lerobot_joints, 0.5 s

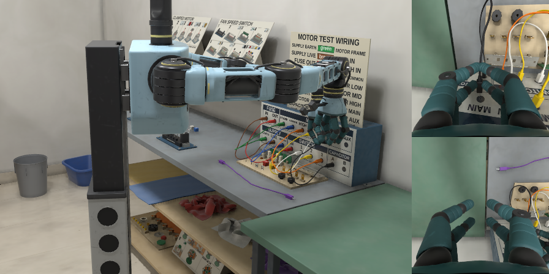R joints 89 0 -86 49 86 -92 -65, 569 6 1017, 0 0 -100, -41 91 0, 20, tips 18 -18 131, 19 18 131, -19 18 131, -19 -18 131. L joints 75 28 -73 60 78 -85 -36, 613 192 955, 6 -12 -99, -42 90 -14, 0, tips 19 4 129, 19 -6 130, -19 -12 131, -19 9 130. Torso joints 747. Base. Camera 12 -1404 1437, 12 95 -27, 99 -12 1
{"right_j1.pos": 88.5, "right_j2.pos": -0.4, "right_j3.pos": -86.0, "right_j4.pos": 48.9, "right_j5.pos": 85.9, "right_j6.pos": -91.8, "right_j7.pos": -65.0, "right_grip.pos": 18, "right_thumb_x.pos": 18.3, "right_thumb_y.pos": -18.2, "right_thumb_z.pos": 131.0, "right_index_x.pos": 18.6, "right_index_y.pos": 18.0, "right_index_z.pos": 131.0, "right_middle_x.pos": -18.6, "right_middle_y.pos": 18.3, "right_middle_z.pos": 130.8, "right_ring_x.pos": -18.6, "right_ring_y.pos": -17.8, "right_ring_z.pos": 131.2, "left_j1.pos": 74.7, "left_j2.pos": 28.4, "left_j3.pos": -72.8, "left_j4.pos": 59.8, "left_j5.pos": 77.9, "left_j6.pos": -84.9, "left_j7.pos": -36.2, "left_grip.pos": 0, "left_thumb_x.pos": 18.8, "left_thumb_y.pos": 3.9, "left_thumb_z.pos": 129.3, "left_index_x.pos": 18.6, "left_index_y.pos": -5.6, "left_index_z.pos": 130.1, "left_middle_x.pos": -18.6, "left_middle_y.pos": -11.9, "left_middle_z.pos": 130.7, "left_ring_x.pos": -18.6, "left_ring_y.pos": 9.3, "left_ring_z.pos": 130.4, "t1.pos": 747.4, "forward.pos": 0.0, "left.pos": 0.0, "turn_left.pos": 0.0}

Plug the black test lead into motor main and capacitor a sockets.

{"right_j1.pos": 88.5, "right_j2.pos": -0.3, "right_j3.pos": -86.0, "right_j4.pos": 49.0, "right_j5.pos": 85.9, "right_j6.pos": -91.8, "right_j7.pos": -65.0, "right_grip.pos": 18, "right_thumb_x.pos": 18.3, "right_thumb_y.pos": -18.1, "right_thumb_z.pos": 131.0, "right_index_x.pos": 18.6, "right_index_y.pos": 17.8, "right_index_z.pos": 131.1, "right_middle_x.pos": -18.6, "right_middle_y.pos": 18.1, "right_middle_z.pos": 130.9, "right_ring_x.pos": -18.6, "right_ring_y.pos": -17.7, "right_ring_z.pos": 131.3, "left_j1.pos": 74.8, "left_j2.pos": 27.6, "left_j3.pos": -72.7, "left_j4.pos": 57.2, "left_j5.pos": 77.9, "left_j6.pos": -84.6, "left_j7.pos": -37.9, "left_grip.pos": 0, "left_thumb_x.pos": 18.7, "left_thumb_y.pos": -18.3, "left_thumb_z.pos": 114.2, "left_index_x.pos": 18.6, "left_index_y.pos": 29.2, "left_index_z.pos": 103.2, "left_middle_x.pos": -18.6, "left_middle_y.pos": 26.4, "left_middle_z.pos": 103.9, "left_ring_x.pos": -18.6, "left_ring_y.pos": -27.5, "left_ring_z.pos": 103.6, "t1.pos": 747.4, "forward.pos": 0.0, "left.pos": -0.2, "turn_left.pos": 0.0}
